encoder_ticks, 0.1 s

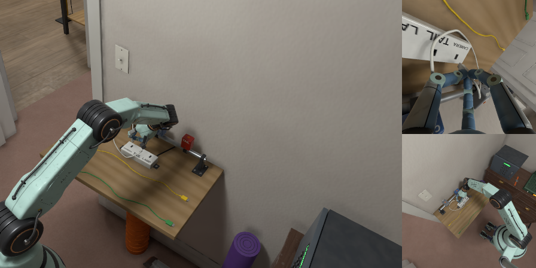R joints 9 42 72 42 70 -117, 590 62 95, 0 62 -79, 0 79 62, 4, tips 0 -12 146, 7 2 147, -10 3 147. Torso joints 270. Base. Camera -295 -591 1150, 69 27 -67, 49 -85 16
2147,2526,2868,2522,2850,712,4,0,-12,146,7,2,147,-10,3,147,270,0,0,2048

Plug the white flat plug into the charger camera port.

2148,2554,2840,2511,2886,692,0,0,-7,143,-5,-3,140,2,-1,141,270,0,0,2048
